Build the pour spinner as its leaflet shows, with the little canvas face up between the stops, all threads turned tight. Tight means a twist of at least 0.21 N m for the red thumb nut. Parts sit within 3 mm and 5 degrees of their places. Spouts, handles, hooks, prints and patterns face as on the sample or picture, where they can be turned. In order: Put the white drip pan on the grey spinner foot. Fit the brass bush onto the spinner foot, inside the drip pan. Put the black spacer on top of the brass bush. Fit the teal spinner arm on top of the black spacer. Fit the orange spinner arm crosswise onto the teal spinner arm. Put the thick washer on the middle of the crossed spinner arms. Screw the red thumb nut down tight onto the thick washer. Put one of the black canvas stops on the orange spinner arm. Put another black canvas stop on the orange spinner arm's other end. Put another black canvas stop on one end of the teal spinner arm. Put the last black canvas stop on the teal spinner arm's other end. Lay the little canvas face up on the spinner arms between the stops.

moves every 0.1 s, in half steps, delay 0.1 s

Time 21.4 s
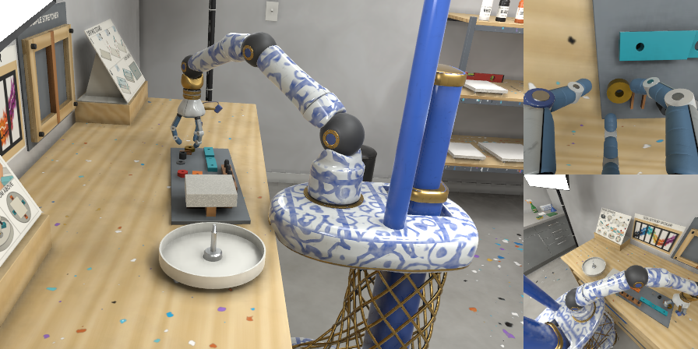C522 R451640667500600500464500407055t500465647i531518647m469518647e503552610

hold
R503502500
R506504501
R506506501
R503508500
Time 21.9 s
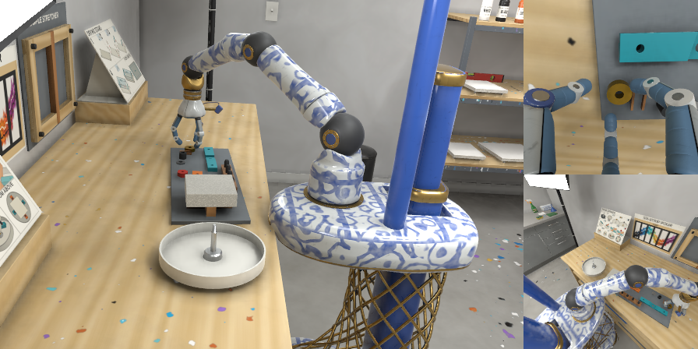C522 R451641667500600500464500407055t500465647i531518647m469518647e503552610

R503512500
R502514499
R500514500
R500514500
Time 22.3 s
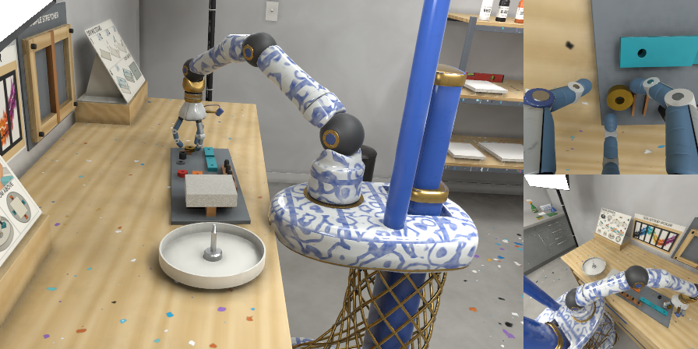C522 R452643667500600500464500407055t500465647i531518647m469518647e503552610

hold
hold
hold
R500502500t500506500i496497500m505498500
R500498500t500510500i491495500m510495500
